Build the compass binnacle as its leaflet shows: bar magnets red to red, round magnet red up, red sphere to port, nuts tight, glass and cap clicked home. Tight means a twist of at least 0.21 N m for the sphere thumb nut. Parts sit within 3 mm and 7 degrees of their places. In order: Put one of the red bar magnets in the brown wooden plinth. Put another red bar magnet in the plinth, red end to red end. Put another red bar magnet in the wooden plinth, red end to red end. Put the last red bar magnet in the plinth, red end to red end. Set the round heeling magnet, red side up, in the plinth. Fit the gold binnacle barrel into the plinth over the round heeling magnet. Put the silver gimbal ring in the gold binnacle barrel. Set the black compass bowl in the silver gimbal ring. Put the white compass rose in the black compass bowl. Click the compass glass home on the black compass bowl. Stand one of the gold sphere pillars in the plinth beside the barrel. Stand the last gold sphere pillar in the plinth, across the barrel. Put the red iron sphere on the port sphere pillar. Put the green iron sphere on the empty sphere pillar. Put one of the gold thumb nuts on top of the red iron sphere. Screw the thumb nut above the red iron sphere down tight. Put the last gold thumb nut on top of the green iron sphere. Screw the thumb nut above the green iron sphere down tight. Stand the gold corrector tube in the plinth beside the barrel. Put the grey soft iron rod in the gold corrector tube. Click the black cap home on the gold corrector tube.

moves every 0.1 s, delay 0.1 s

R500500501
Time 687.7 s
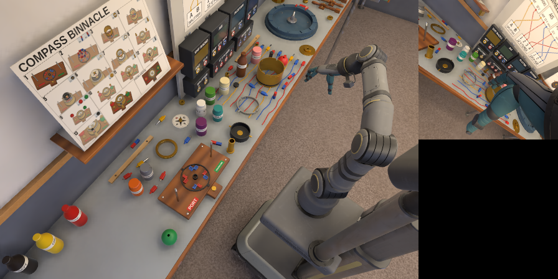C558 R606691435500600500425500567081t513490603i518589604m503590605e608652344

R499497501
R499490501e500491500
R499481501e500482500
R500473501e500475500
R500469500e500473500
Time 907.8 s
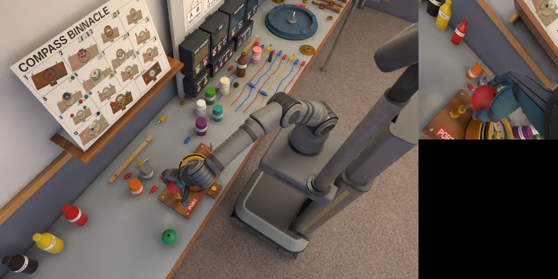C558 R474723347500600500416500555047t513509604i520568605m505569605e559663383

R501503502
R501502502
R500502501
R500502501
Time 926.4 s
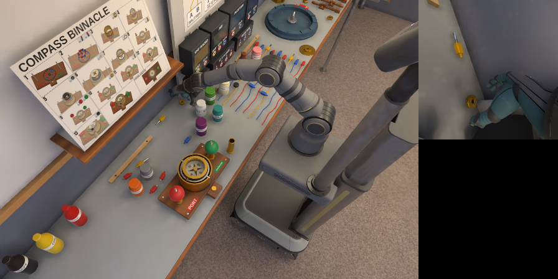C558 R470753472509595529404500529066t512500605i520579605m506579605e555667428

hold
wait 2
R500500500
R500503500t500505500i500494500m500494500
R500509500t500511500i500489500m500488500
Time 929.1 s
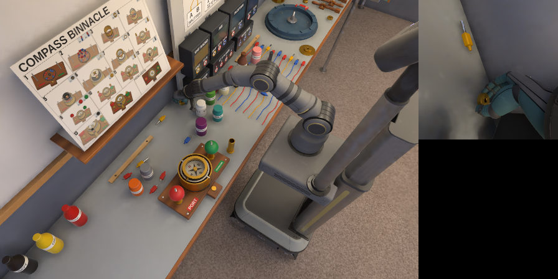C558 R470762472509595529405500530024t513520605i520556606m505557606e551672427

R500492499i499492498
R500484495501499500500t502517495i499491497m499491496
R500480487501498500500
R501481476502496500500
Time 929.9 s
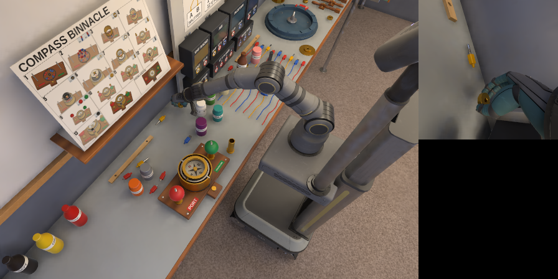C558 R470754459506594534403498524021t513521604i520555605m505556605e553665418

R501483427506489502500
R501482425505490502500
R502481424504491501500
R503479425502492501500
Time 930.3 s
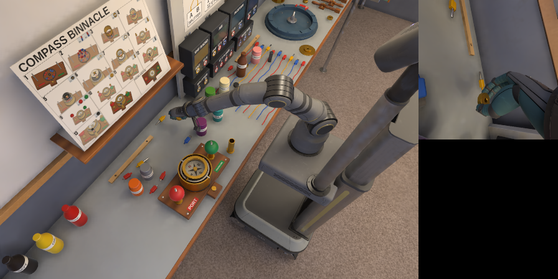C558 R470749436499591540401494512021t513521604i520555605m505556605e556660399

R504477426500493501500
R504474427498494500500
R505473428496495499500
R505471428495495499500
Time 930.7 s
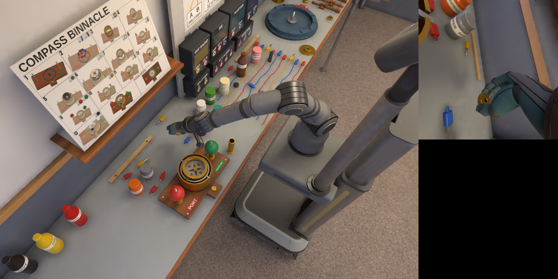C558 R471741412495591540400493504021t513521604i520555605m505556605e563656388

R506470429494496498500
R506470429494496498500
R505471429494495498500
R504473428495494498500
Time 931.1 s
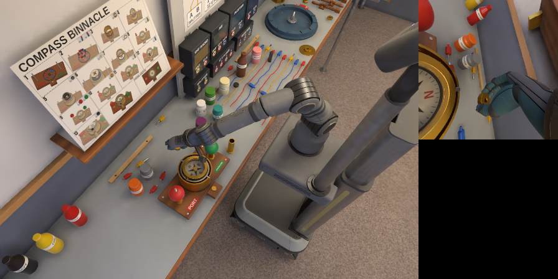C558 R473732388495594535400495500021t513521604i520555605m505556605e569652387

R504475428496492497500
R503479428497491497500
R502484432498490497500
R500490437500489497500
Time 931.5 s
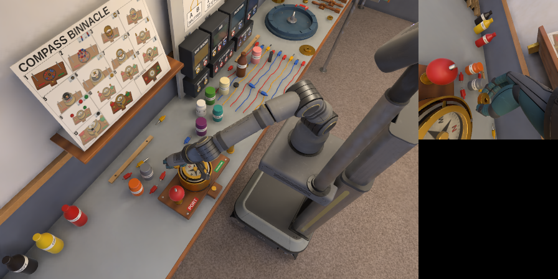C558 R474724365495595530400497491021t513521604i520555605m505556605e570652385

R500499448501490497500
R500507461501492498500
R500508476500495499500
hold
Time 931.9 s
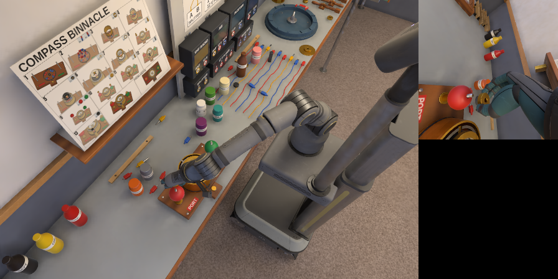C558 R474724348495595531402501481021t513521604i520555605m505556605e567656380

hold
R500500500
hold
hold
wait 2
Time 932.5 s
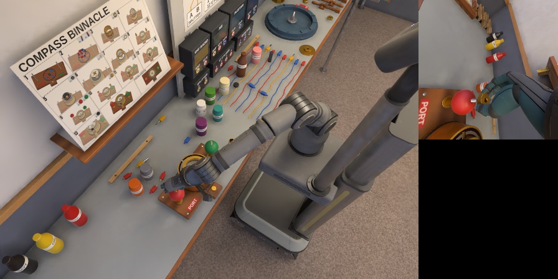C558 R474725346494595530402501480021t513521605i520555605m505556605e566658379

R500501501499500500500
R500503501499500499500
R500504501
R500504501499500499500
R500505501
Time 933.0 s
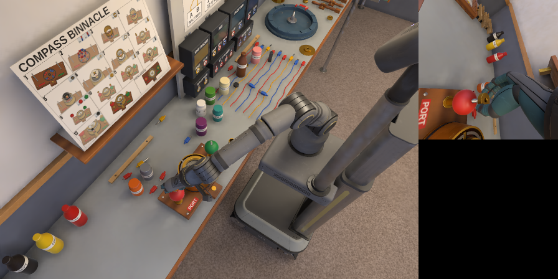C558 R474726346495595530402501480021t513521605i520555605m505556605e566658379

R500505501
R500505501
R500505501
R500505501
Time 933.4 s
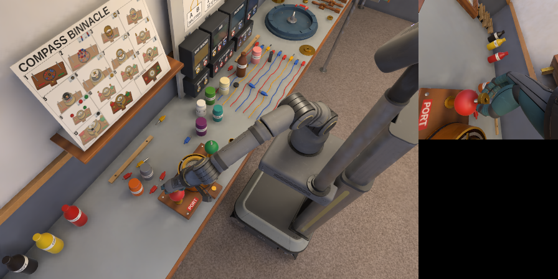C558 R474728346495596529402501480021t513521605i520555605m505556605e566658379

R500505501
R500505501
R500505501
hold
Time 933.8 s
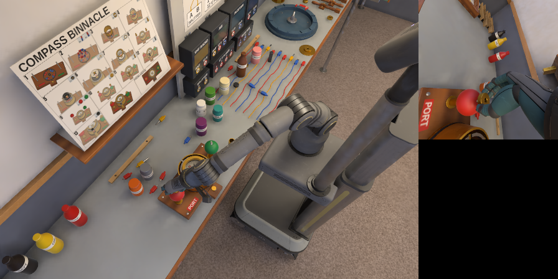C558 R474730346495596529402502480021t513521605i520554605m505555605e565659378

hold
R500499501
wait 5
R500500501t501515496i499494499m500494498
Rt500506499i499498500m500498500
Rt500499500i500501500m500501500
Rt500499500m500501500
Rt500498500i500502500m500502500
Rt500498500i500502500m500502500
Rt500495500i500506500m500506500
Rt500496500i500506500
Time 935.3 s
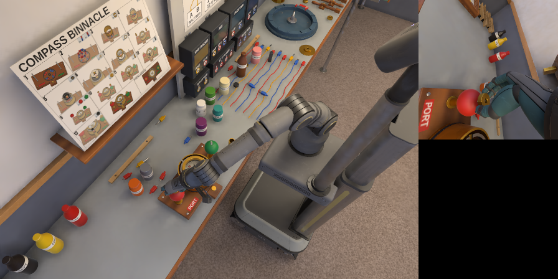C558 R474730346495596529402501480027t513518605i520557605m505558605e565659378

Rt500498500
hold
R501499502498500500500t500501500
R504500505485498497500
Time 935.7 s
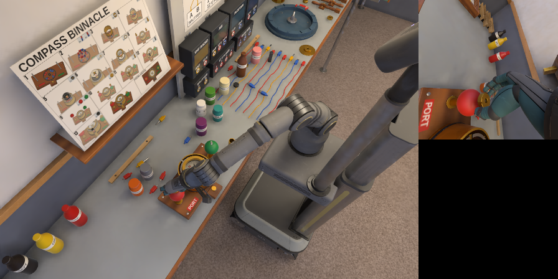C558 R474730346495596529402501480035t513515605i520562605m505563605e565659378

R508500510471496494500
R506498520471495495500
R501497527481495497500
R488497519491494499500i499499500
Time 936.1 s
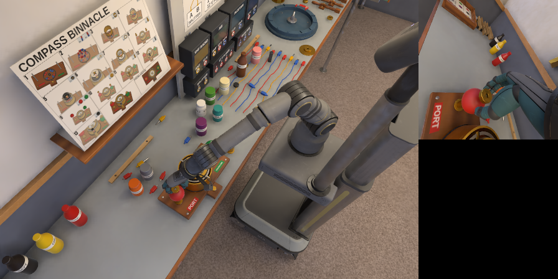C558 R475731348500600505403501475037t513515605i521566606m505564606e565655387

R477499505497494499500
R481499490499494500500i499496500
R493500480499494500500i500499500
R504499474499494500500
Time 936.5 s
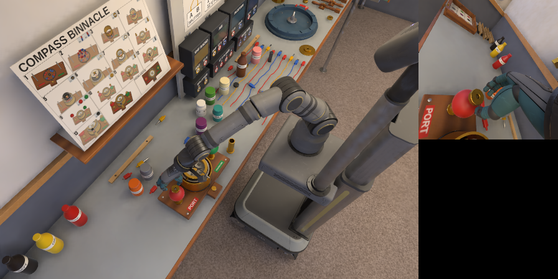C558 R470730349501600500405501469035t513515605i520563605m505563605e561657393

R509499472499494500500
R518499479500494500500t505503500
R527499493500493501500t507507500
R520499511500494500500t504506500
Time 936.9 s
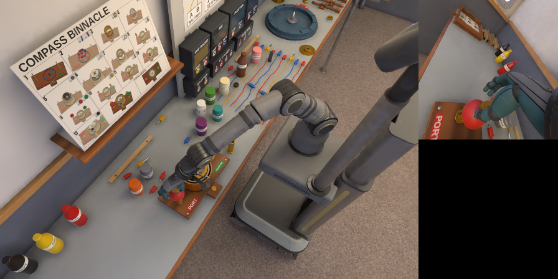C558 R474731342501600500407501462037t512513605i520563605m505563605e560658391

R506499524500494500500t501502500
R493500531500494500500t499500500
R487500534500494500500
R480500521500494500500m499496499
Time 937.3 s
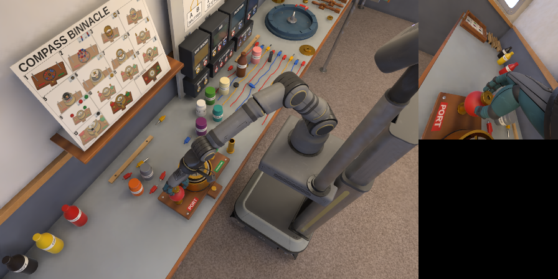C558 R476730348500600500410500456037t514516605i521565606m506566606e563654395

R475500503500494499500
R483501486500494499500i499496500
R498500478500494500500i500499500
R509499475500494501500
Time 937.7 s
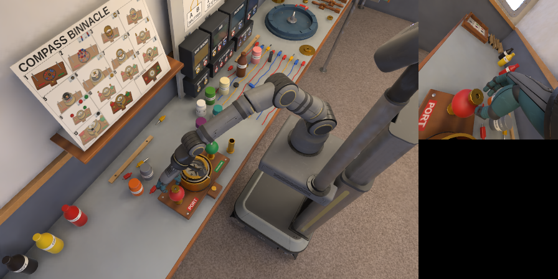C558 R469731348501600500414501450035t513516605i520563606m505563605e557659399

R515499474499494501500
R522499483499494500500
R528499498499494500500t506507500
R518499515500494500500
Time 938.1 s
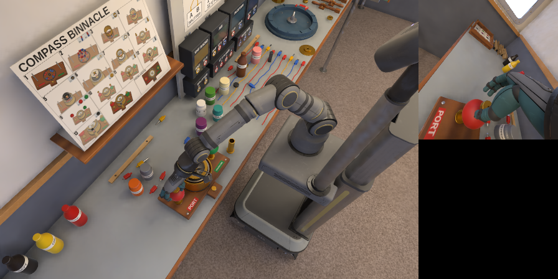C558 R475731342500600500417500444037t512513605i520563606m505563605e558659397

R501499525500494500500t501502500
R487500529500494500500
R480500531500494500500t499499500
R477500516500494499500
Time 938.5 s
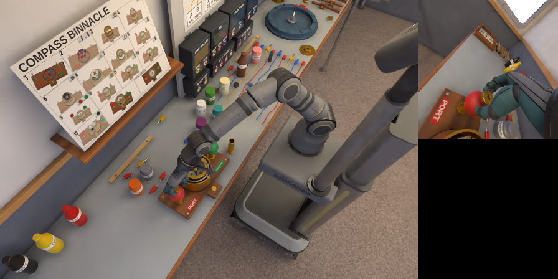C558 R475731348500600500421500438036t513516605i521564606m505566606e559656402

R475500498500494499500
R487500483500494500500i499496499
R502500478500494500500i499499500
R515499478500494501500
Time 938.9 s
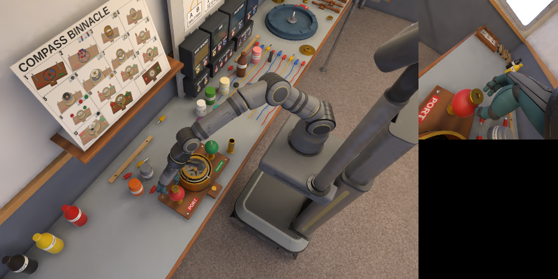C558 R469731348501600500426501433035t513515605i520563605m505563605e553663404

R520499478499494500500t501501500
R525499488499494500500t505503500
R528500503499494500500t506506500
R515499518500494500500t504506500
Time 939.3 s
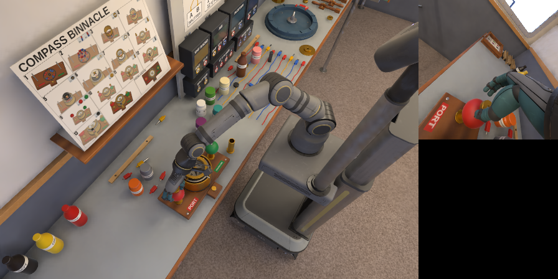C558 R475731342500600500431500428037t512513605i519563606m505563605e555661402

R496499524500494500500t501502500
R481500525500494500500t499500500
R474501526500494500500
R475500512
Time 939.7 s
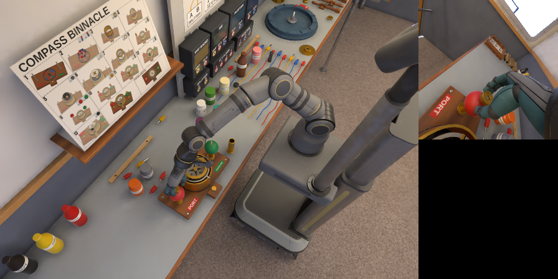C558 R475731348500600500436500423036t513516605i520565606m505565606e555661408

R477500493i500497499
R491500481
R507500479
R518499481500500500500
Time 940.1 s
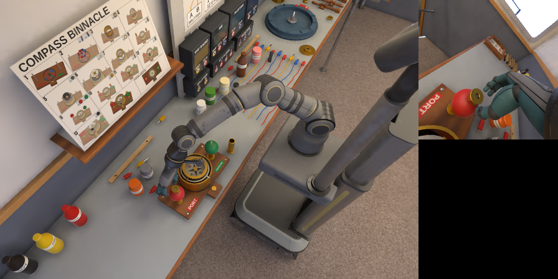C558 R469731347500600500438500421034t513516605i520563605m505563605e550667406

R521499480
R517499482t505502500
Rt507506500
Rt505508499
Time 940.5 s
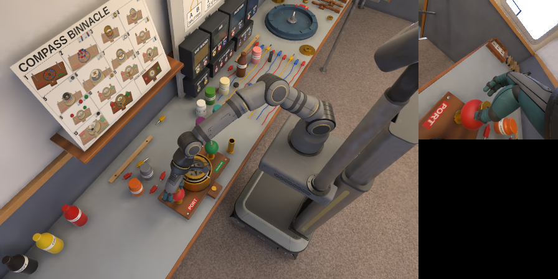C558 R475731341500600500438500421040t511510605i520563605m505563605e552664404

hold
R501499501t499501500
hold
R506500505
R515500515t499499500
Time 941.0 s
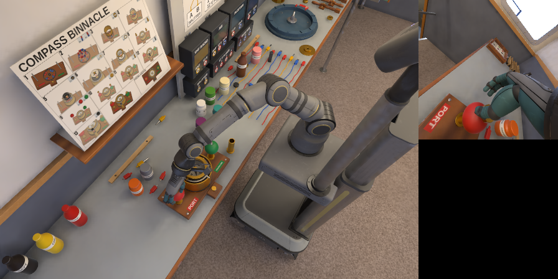C558 R475731340500600500438500421034t513516604i520563605m505563605e553663404

R515500522
R501499524
R486499523
R476500525
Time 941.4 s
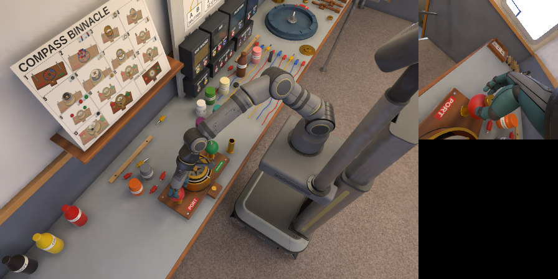C558 R478731346500600500438500421036t513515604i520563605m505565605e555660408

R474500520
R475500502
R483501486
R499500479i499498500
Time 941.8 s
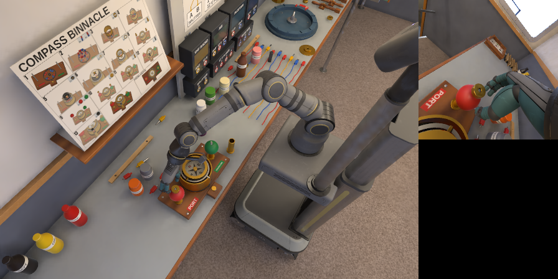C558 R470731350501600500438500421035t513515604i520564605m505563605e552665409

R513500480
R521499481
R525499485t503501500
R528499498t506504500
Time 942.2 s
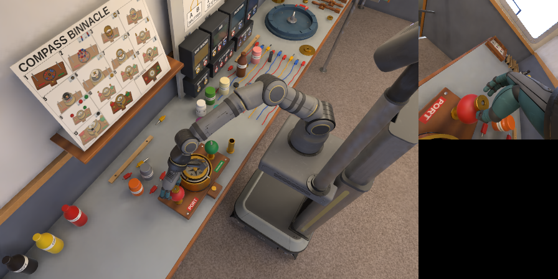C558 R473731344500600500438501421040t508510604i520563605m505563605e551665405

R521499513t506507500
R504499522t502503500
R487499523t500501500
R477500525
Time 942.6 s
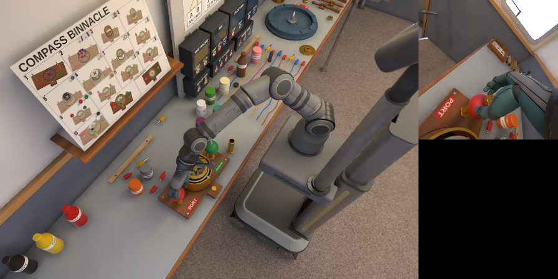C558 R478731346500600500438500421035t514516604i520563605m506565606e555660408

R473500519
R474500502i500499500
R483501486i499496500
R500501479
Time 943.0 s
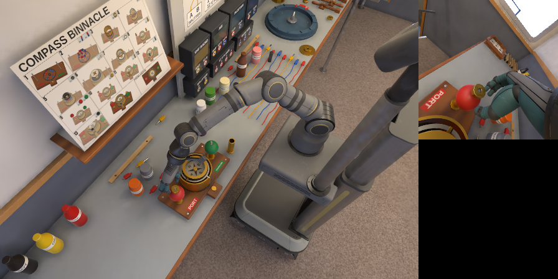C558 R470731350501600500438500421035t513516604i520564605m505563605e552665409

R514500480
R521498481
R524499485
R528499498
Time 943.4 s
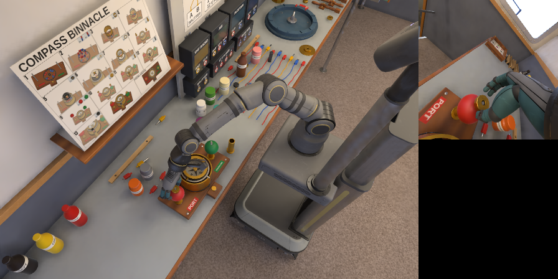C558 R473731344500600500438501421040t508510604i520563605m505563605e551665405

R521499513t505507500
R504499522t502503500
R487499524t500501500
R477501525
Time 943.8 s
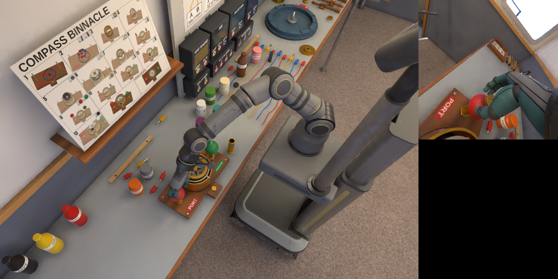C558 R478731346500600500438500421035t514516604i520563605m505565605e555660408

R473501520t499499500
R474500502i500499500
R483500486i499496499
R500500479i500498500
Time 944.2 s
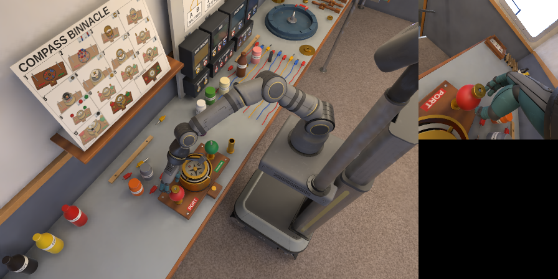C558 R470731350501600500438500421035t513516604i520564606m505563605e551665409

R514500480
R520499481
R524499485
R528499498t506505500i500501500
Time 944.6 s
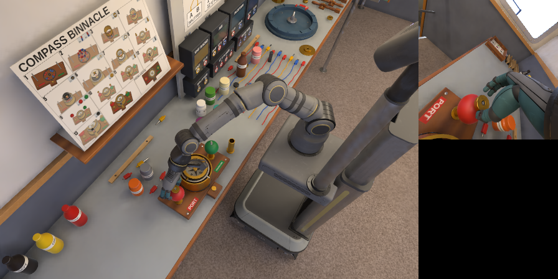C558 R473732344500600500438501421040t508510604i520562606m505563605e551665405

R522499513t505507500
R504500522t502503500
R487499524t500501500
R476500525t499500500
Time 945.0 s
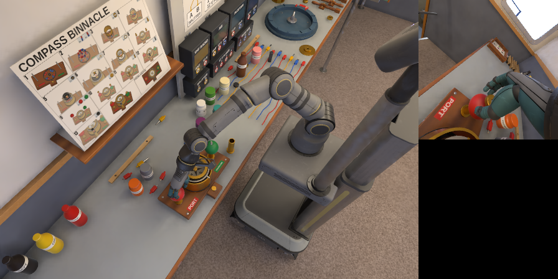C558 R478731346500600500438500421035t514516604i520563606m505565605e555660408

R473500520
R475500502i500498500
R483501486
R499500479
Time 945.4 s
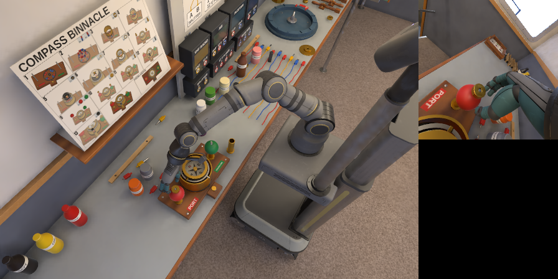C558 R470731350501600500438500421035t513516604i520564606m505563605e551665409

R513500479
R521499481
R520499481t503501500
R514499485t507504500
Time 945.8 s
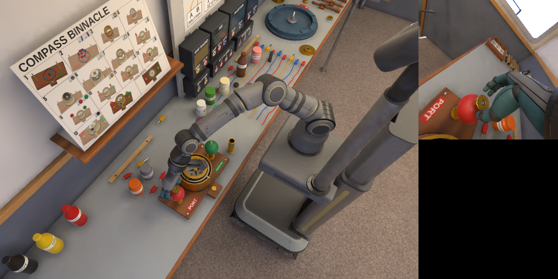C558 R473732344500600500438501421040t507510604i520563606m505563605e551665405

Rt506508500
Rt504507500
Rt500502500
R501499501
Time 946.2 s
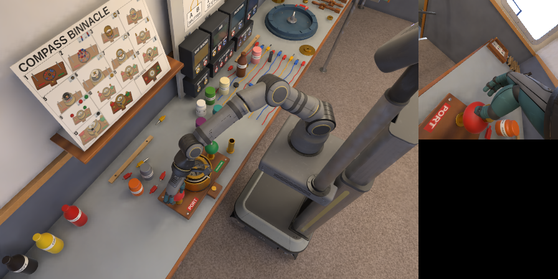C558 R475732340500600500438500421033t514517604i520563606m505563605e553664403

R502499502t498499500
R510499509t499499500
R517499519
R509499524
R493499524
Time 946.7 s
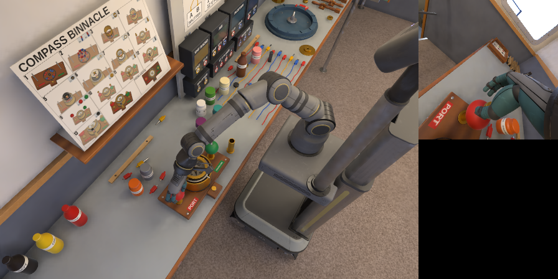C558 R477732343500600500438500421034t513516604i520563606m505563605e554661406

R480500523
R474501525m500498500
R475500511
R477500493
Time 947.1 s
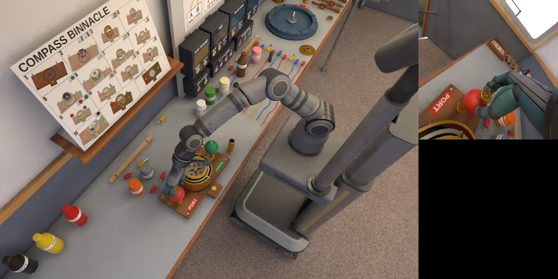C558 R474732349501600500439500421037t513516604i521566606m505564605e553663409

R491500481i498496499
R507500479i499499500
R518499481
R522499481
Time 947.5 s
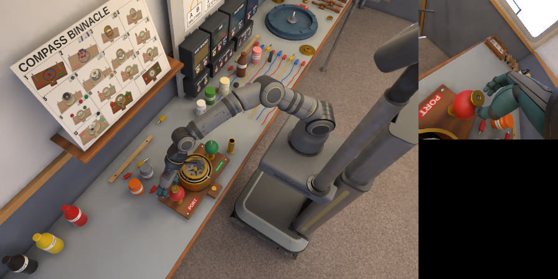C558 R469732346501600500438501421035t512515604i520562605m505563605e550667405

R526499491
R527499506t506506500
R513499519t504506500
R495499523t501502500
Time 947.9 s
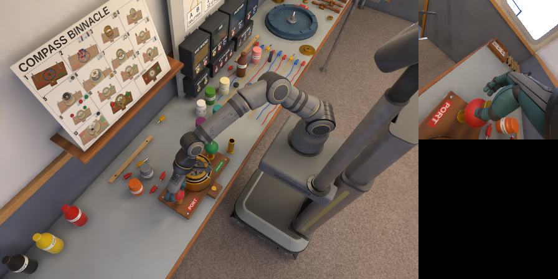C558 R477732343500600500438500421036t512514605i520563606m505563605e554662406

R481500523t499500500
R474500525
R474500511m499496499
R476500494
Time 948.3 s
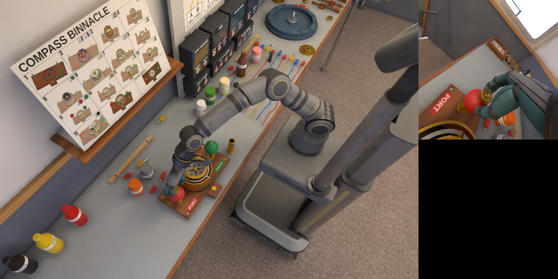C558 R474732349501600500439500421037t513516605i520566606m506565606e553663409

R491500481i500496499
R507500479i500499499
R518499480
R522499481i500501500
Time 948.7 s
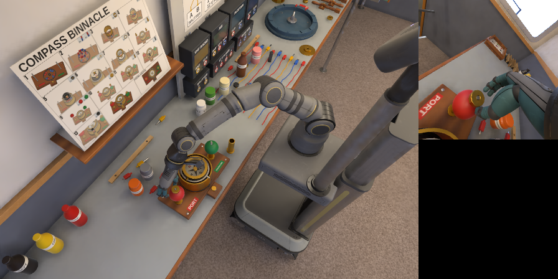C558 R469732346501600500438501421034t511515604i520562605m505563605e550667405

R527499491t505502500
R528499506t507506500
R513499519t505506500
R494500523t501502500
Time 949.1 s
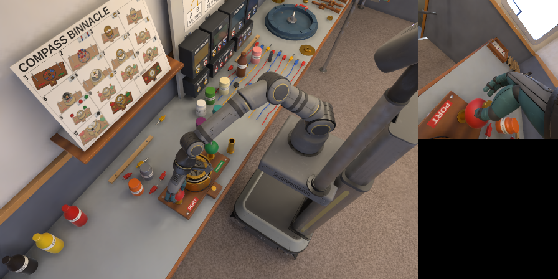C558 R477732343500600500438500421036t512514604i520563605m505563605e554662406

R480500523t499500500
R474500525
R475500511
R477500493
